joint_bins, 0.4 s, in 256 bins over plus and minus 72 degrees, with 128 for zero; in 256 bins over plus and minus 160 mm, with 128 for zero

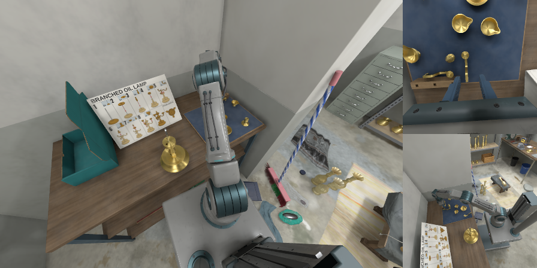R joints 13 50 -21 62 15 74 -40, 644 -255 138, -7 0 -100, -15 99 1, 39. Torso joints 494. Base. Head -25 52. Camera -8 118 679, 56 -26 -79, -42 -91 0

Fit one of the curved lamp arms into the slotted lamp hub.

140 141 131 108 132 129 123 91 128 128 128 128 128 128
